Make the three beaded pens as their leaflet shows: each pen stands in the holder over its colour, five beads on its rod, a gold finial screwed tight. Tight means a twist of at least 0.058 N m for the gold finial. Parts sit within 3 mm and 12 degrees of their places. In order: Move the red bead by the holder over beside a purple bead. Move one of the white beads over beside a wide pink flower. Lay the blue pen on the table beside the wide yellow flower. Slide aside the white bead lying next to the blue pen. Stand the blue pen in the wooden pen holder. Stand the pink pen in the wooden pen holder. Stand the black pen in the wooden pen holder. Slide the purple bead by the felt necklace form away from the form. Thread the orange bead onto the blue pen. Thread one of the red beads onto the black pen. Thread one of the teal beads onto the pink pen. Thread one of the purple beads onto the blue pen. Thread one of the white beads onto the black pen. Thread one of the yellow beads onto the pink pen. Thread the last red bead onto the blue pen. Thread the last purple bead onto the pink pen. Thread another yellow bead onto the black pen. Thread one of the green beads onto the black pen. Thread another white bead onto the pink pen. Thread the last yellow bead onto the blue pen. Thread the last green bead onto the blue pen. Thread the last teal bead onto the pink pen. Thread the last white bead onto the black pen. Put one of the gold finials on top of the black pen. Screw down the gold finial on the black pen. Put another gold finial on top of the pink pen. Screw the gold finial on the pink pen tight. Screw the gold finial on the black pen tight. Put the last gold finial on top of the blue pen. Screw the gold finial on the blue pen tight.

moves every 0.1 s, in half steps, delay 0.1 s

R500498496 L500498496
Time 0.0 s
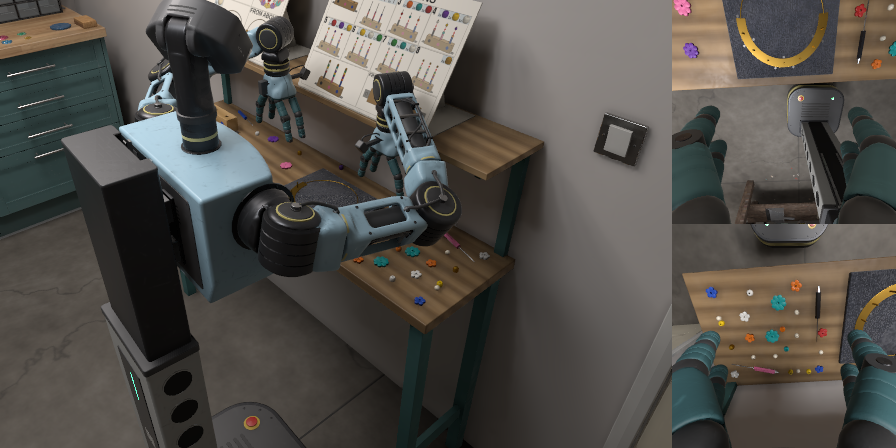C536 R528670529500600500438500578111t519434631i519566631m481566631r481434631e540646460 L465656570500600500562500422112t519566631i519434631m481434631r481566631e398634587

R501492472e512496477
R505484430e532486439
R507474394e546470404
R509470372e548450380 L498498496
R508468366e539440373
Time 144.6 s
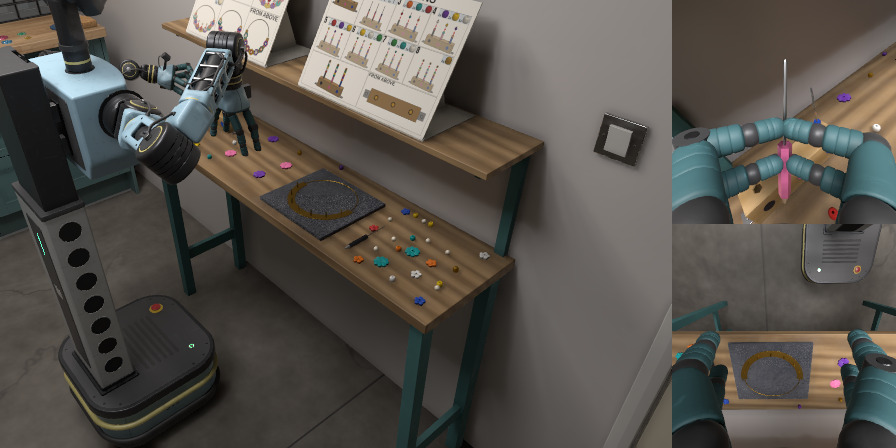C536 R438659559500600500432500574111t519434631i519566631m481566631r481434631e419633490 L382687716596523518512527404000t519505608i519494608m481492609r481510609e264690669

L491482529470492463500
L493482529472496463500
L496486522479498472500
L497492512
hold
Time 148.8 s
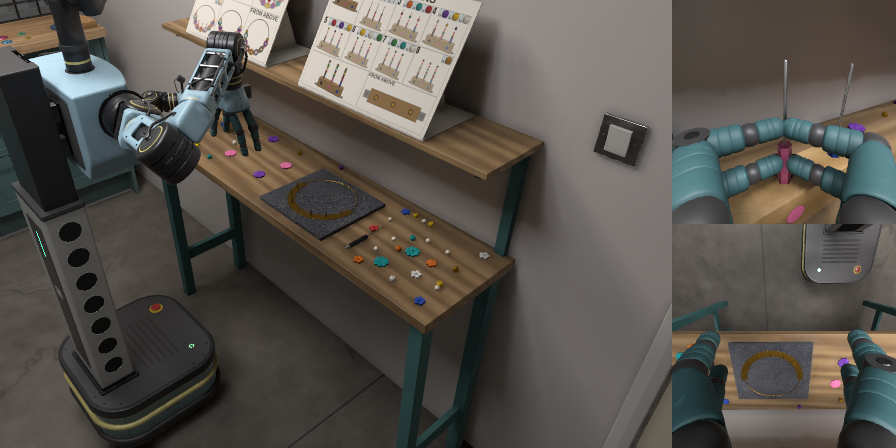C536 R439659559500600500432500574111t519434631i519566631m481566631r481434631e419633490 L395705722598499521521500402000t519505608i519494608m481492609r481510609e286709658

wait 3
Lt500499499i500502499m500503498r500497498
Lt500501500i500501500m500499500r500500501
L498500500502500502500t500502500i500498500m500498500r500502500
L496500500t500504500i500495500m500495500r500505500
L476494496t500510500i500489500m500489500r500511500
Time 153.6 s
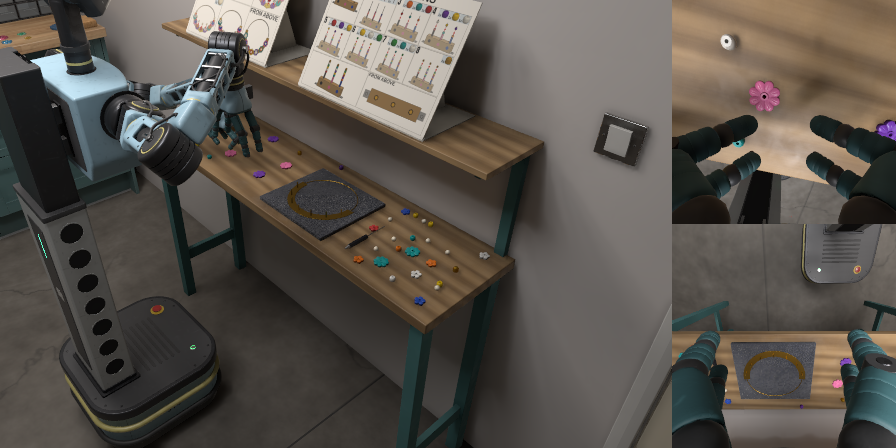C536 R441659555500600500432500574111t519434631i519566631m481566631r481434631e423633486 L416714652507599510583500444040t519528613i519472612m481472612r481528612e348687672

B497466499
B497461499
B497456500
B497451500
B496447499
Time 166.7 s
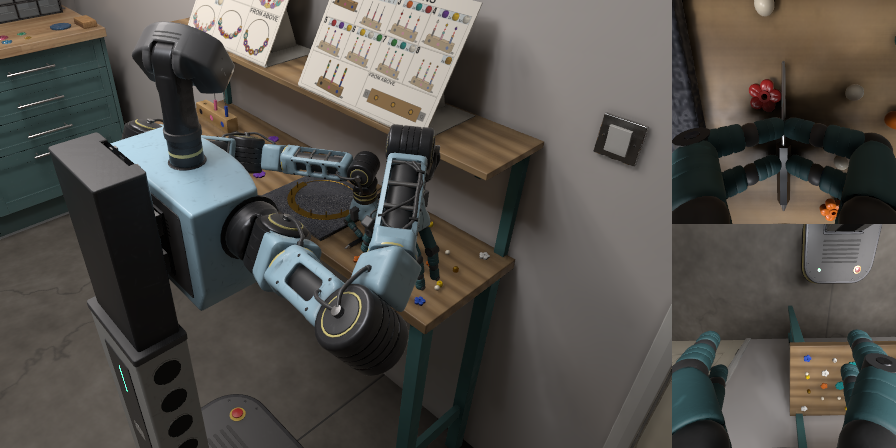C536 R527659445499600500434500575111t519434631i519566631m481566631r481434631e506633377 L521728551509599508567500425000t519506608i519494608m481490609r481509609e442675567

L498478500
L496470500
L496470500i500503498m500505497r500495497
Lt500498498m500505496r500494496
hold
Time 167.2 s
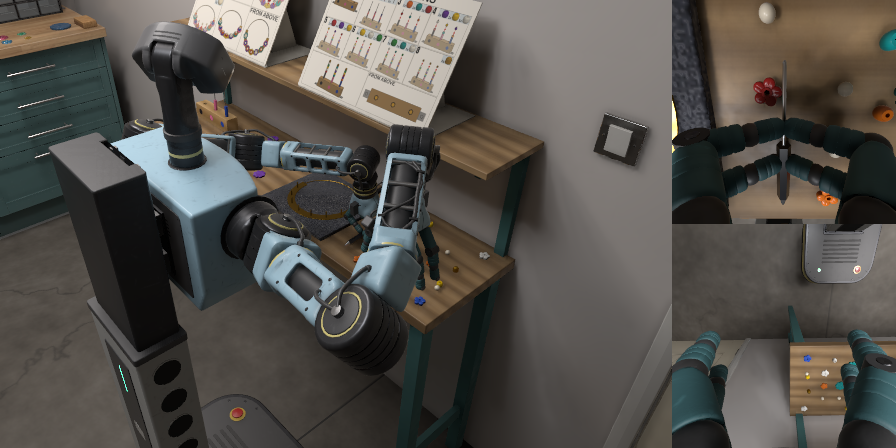C536 R527659445499600500434500575111t519434631i519566631m481566631r481434631e506633377 L520723550509599508566500425000t519506608i519494608m481490609r481509609e442673567

hold
hold
L469464511507504491500t500499499
L439432522514510479500r500495496e436498560
L417406530521516472500e410492577
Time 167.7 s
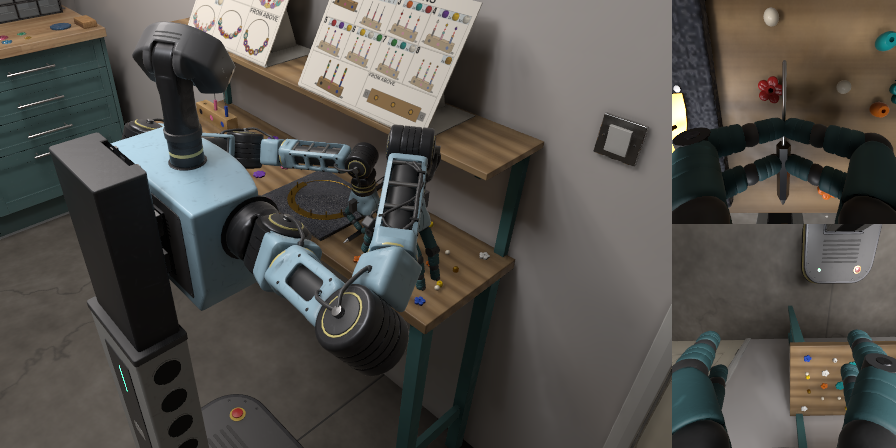C536 R527660445499600500434499575111t519434631i519566631m481566631r481434631e506633377 L519720551512599510566500425000t519506607i519494608m481490609r481509609e441673569

L406398533521518470500t500498499e404486573
L406398535523518472500
L406402537521518472500
L407416547521518470500
L408432559521518470500
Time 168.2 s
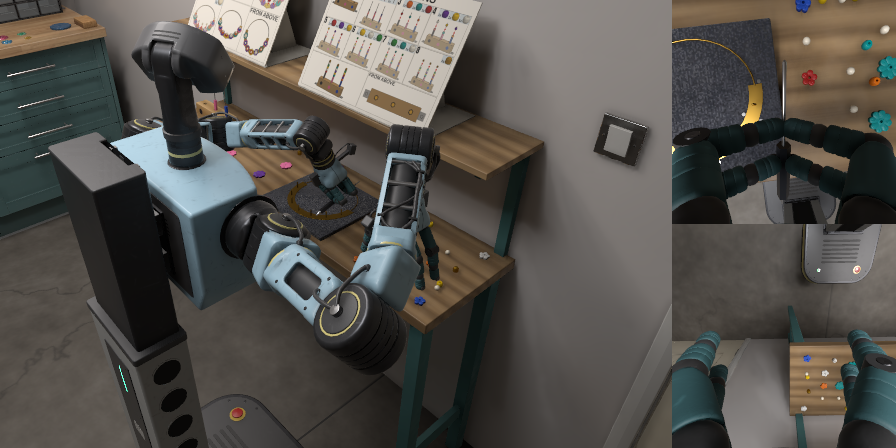C536 R527659445499600500434499575111t519434631i519566631m481566631r481434631e506633377 L501700559535591522556499417000t519506607i519494608m481490609r481509609e421670584

L408454577519518470500
L408474591519518468500
L407488601519518468500
L407494605517518468500
L407496607517518468500
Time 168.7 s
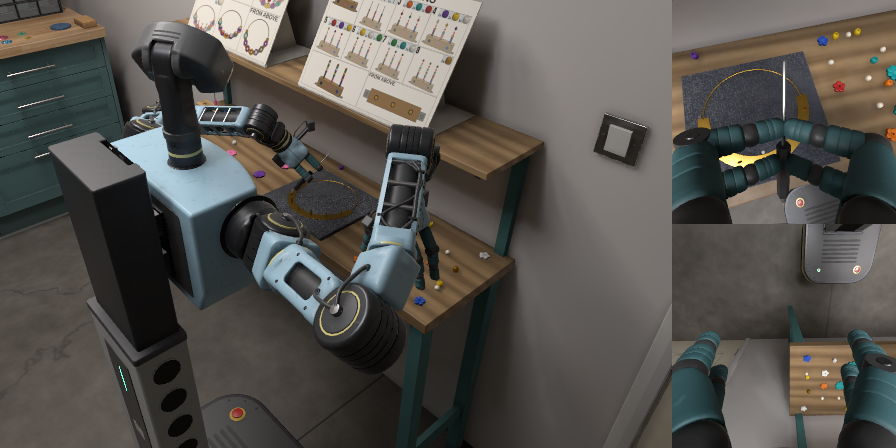C536 R527659445499600500434499575111t519434631i519566631m481566631r481434631e506633377 L484692576558577527544499410000t519506607i519494608m481490609r481509609e386664590

L409498605516518465500i500503498
L409498605516520465500
L411496601514518465500
L425494587511516471500m500505497
L441496566508512477500
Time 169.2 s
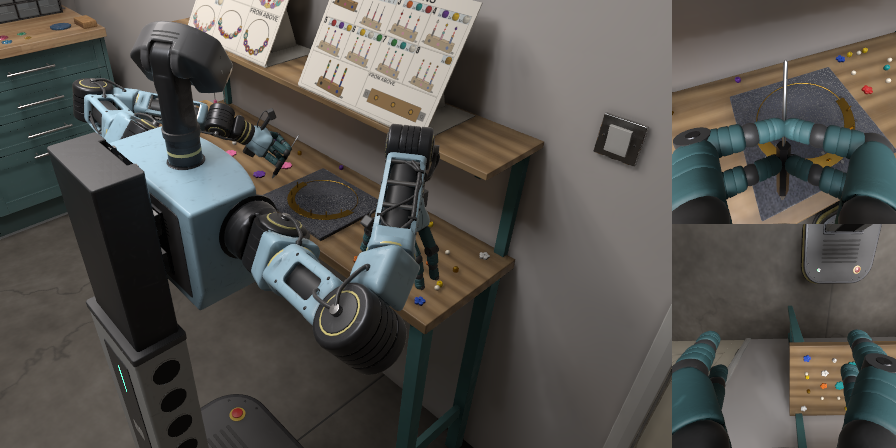C536 R527659445499600500434500575111t519434631i519566631m481566631r481434631e506633377 L464691599579556525531499405000t519505607i519495607m481491608r481509609e348640574

L455496552506508481500
L461498546504506482500
L461496548506504484500e532408497
L451496563508508479500
L442496576509512473500
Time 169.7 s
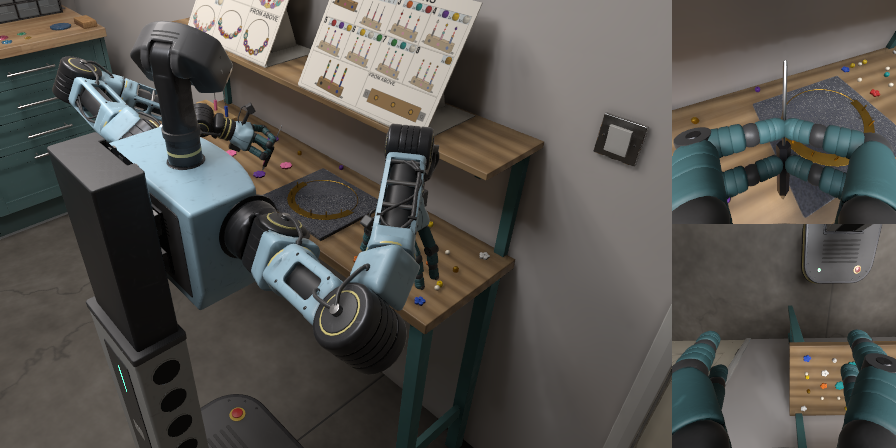C536 R526659445500600500434500575111t519434631i519566631m481566631r481434631e506633377 L456691609586546523527499404000t519506607i519494607m481492608r481509609e347629570

L448500561506514477500t500498499i500503498m500504498r500495497
L464502535i500504498m500503499
L483500512501506494500
hold
Lt500497499r500496498
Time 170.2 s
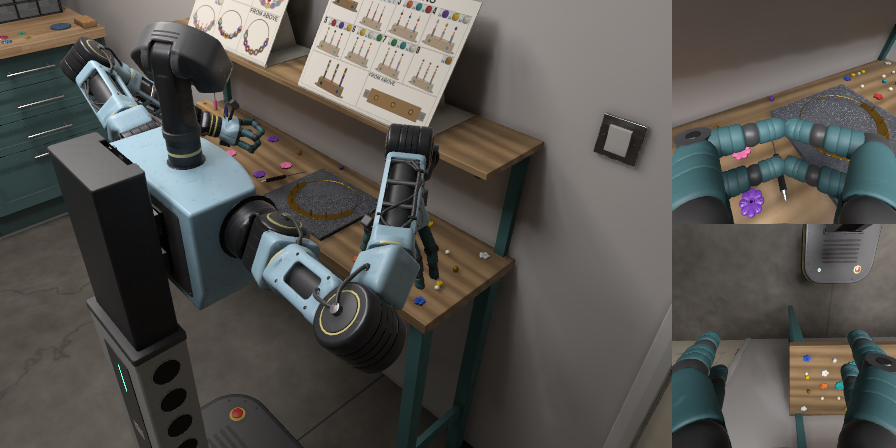C536 R526659445500600500434500575111t519434631i519566631m481566631r481434631e506633377 L449690619592534519520500402000t519506608i519494608m481494607r481506607e355619573

hold
Li500504497m500503498
hold
Lm500504498
L511492489500498502500t500498499i500503498m500502499r500497499
L538476464501494510500t500506502i500495501m500495502r500505502
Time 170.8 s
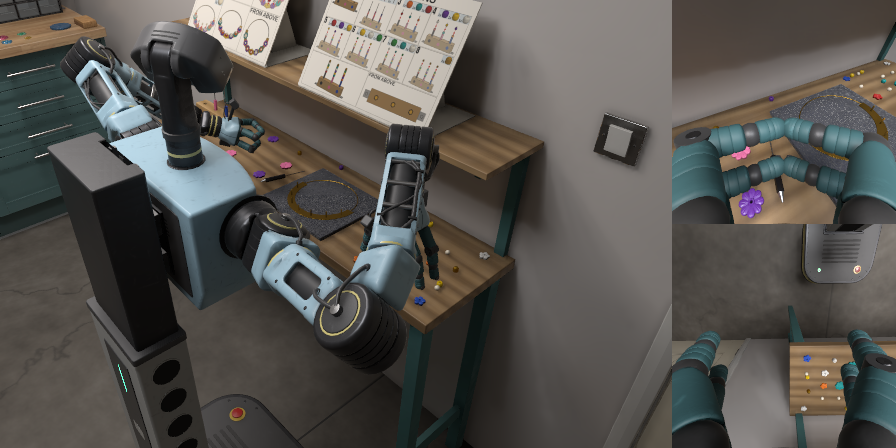C536 R527659445500600500434500575111t519434631i519566631m481566631r481434631e506633377 L449690619592534518520500402000t519506608i519494608m481494607r481506608e355619573

L558464444503490514500t500514503i500484503m500484504r500516504
L556464439502492516500t500518504i500479504m500480505r500521504
L541470450501494512500t500517502m500483503r500518503
L530478459499496510500e451588491
L532480461499498510500t500505500e454612497
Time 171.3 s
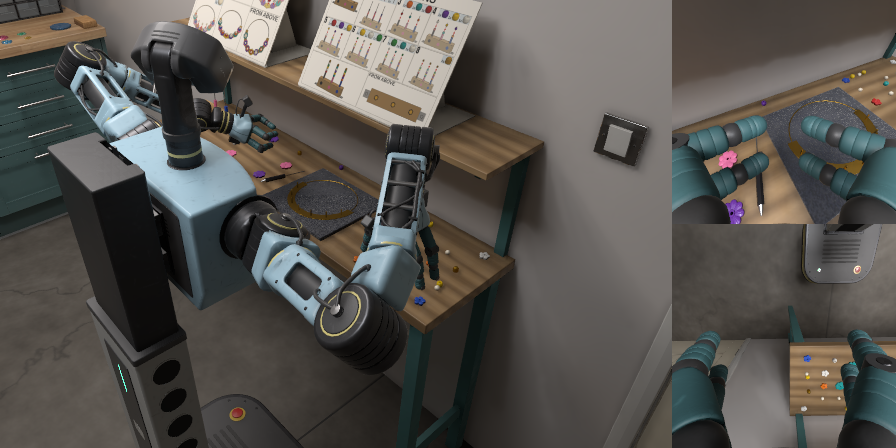C536 R527659445500600500434500575111t519434631i519566631m481566631r481434631e506633377 L458685610588542524525503403031t519523612i519477612m481477612r481523612e350622570

L538480460499498510500i500498500e479600510
L551480449501498512500e509578527
L569480435500494516500
L582490422500490520500
L589506415500488522500
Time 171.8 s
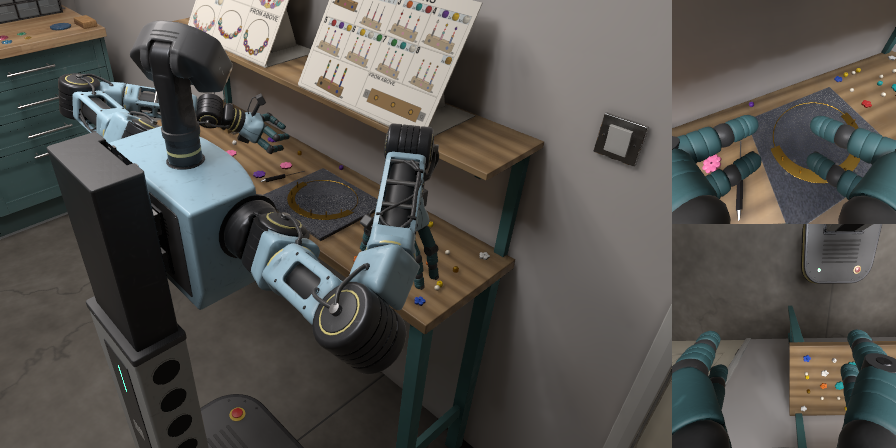C536 R526659445500600500434500575111t519434631i519566631m481566631r481434631e506632377 L466682601583549525527504404040t519528612i519472612m481472612r481528612e347640573

L591522413500486524500
L592534411500486524500
L592540409498488524500
L590546407496488524500
L590548405496490524500
